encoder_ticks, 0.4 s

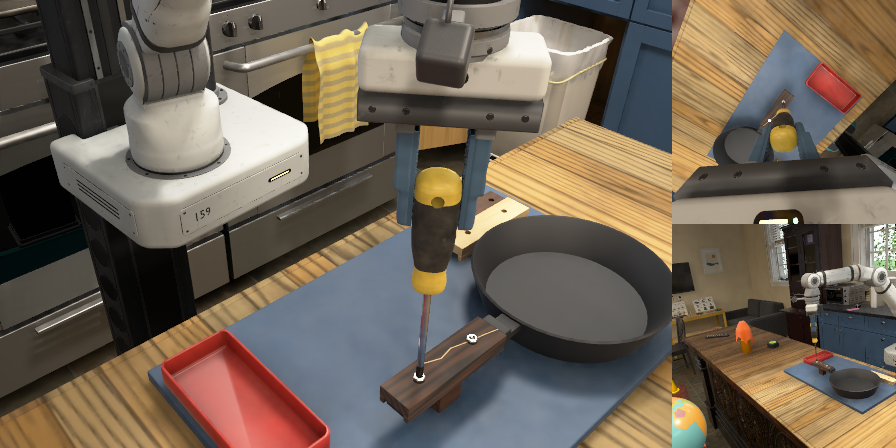R joints 16 36 55 0 88 38, 674 -172 244, 0 -1 -100, -81 -59 0, 31. Torso joints 487. Camera 896 -503 508, -57 59 -58, 72 70 0
2225,2458,2678,2044,3054,2483,31,487

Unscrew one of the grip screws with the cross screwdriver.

2224,2462,2676,2046,3049,1833,22,487
